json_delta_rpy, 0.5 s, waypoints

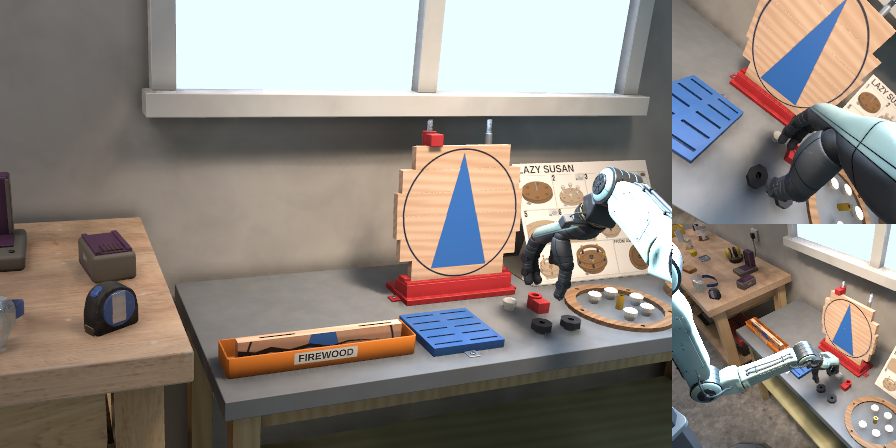R 466 -225 103, 0 1 -100, 96 -29 0, 60, tips 19 16 149, 31 95 150, 8 96 150, -13 49 80. Base. Camera -282 992 638, 72 -62 -31, -64 -77 6

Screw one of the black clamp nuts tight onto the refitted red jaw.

{"arm": {"position": {"x": -13.4, "y": -3.7, "z": -21.3}, "rotation": {"roll": 0.2, "pitch": 1.1, "yaw": -0.2}, "thumb": {"thumb_x": 0.1, "thumb_y": 0.8, "thumb_z": 0.0}, "index": {"index_x": 0.0, "index_y": 0.2, "index_z": 0.0}, "ring": {"ring_x": 0.0, "ring_y": -0.6, "ring_z": -0.6}}, "base": {"forward": 0.2, "left": 0.0, "turn_left": 0.0}}
